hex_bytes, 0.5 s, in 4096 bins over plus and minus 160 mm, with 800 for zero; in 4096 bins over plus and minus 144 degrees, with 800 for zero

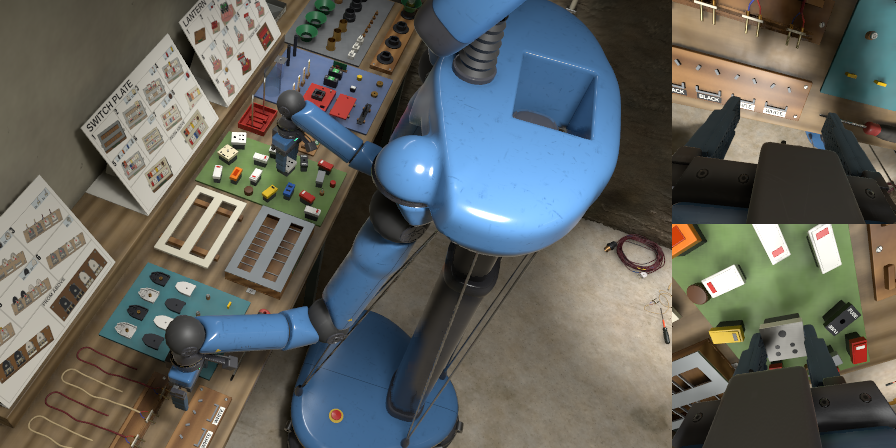R 19 1417 1311, 0 100 0, 55 0 83, 43. L -158 1380 599, 0 100 0, 28 0 96, 94. Base. Camera 1508, 9 79 61, 99 -11 0

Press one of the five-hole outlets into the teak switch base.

41A35A7D780080379EA36800800800800800800000800800800
